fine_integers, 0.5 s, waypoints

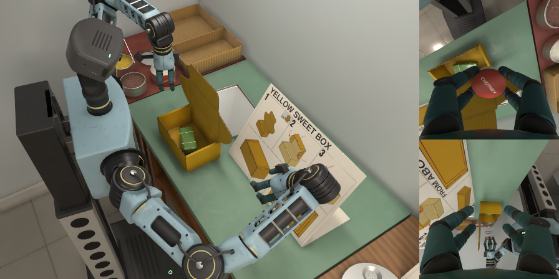R 421 -311 213, -18 62 -76, -96 -28 0, 50, tips 19 -33 131, 19 33 131, -19 33 131, -19 -33 131. L 280 176 221, 1 2 -100, 26 97 2, 30, tips 19 23 130, 19 -24 130, -19 -26 131, -19 25 131. Base. Camera 79 -800 1065, 22 61 -76, 94 -34 0
42150,-31119,21287,-20915,15736,7659,4970,1858,-3304,13065,1857,3285,13067,-1857,3283,13068,-1857,-3286,13067,28014,17601,22065,4129,31067,277,3029,1877,2259,13020,1857,-2390,13046,-1857,-2615,13106,-1857,2520,13084,0,0,0

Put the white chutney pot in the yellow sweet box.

42196,-31223,21248,-20905,15736,7663,5015,1858,-3305,13049,1857,3323,13071,-1857,3321,13072,-1857,-3324,13071,30327,6341,12896,2542,31343,30,1555,1857,1169,12709,1857,-529,12468,-1857,-534,12417,-1857,547,12402,5,-11,0
